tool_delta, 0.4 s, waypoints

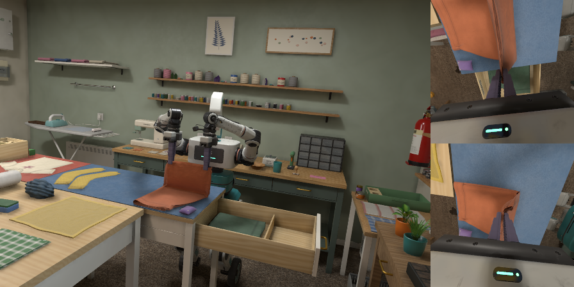R -209 399 1608, -2 100 -5, 34 5 94, 8. L -16 400 1539, -1 100 -5, 34 5 94, 8. Base. Camera 724, 1 17 98, 100 -8 0

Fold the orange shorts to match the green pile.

R499460519501500500496 L500459519501500500496 B500500500
